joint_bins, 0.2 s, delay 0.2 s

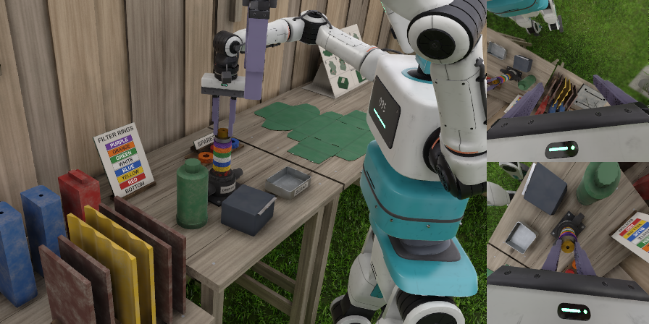R joints 109 50 -109 91 -78 86 -45, 500 -294 213, 0 0 -100, 99 -11 0, 32. L joints 154 17 -138 51 -33 115 -160, 448 240 573, 0 0 -100, 0 100 0, 128. Torso joints 401. Base. Camera 477 962 822, -3 -87 -49, -100 0 6

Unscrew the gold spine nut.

123 129 136 129 124 132 38 3 128 128 128 129 128 128 128 255 128 128 128 128
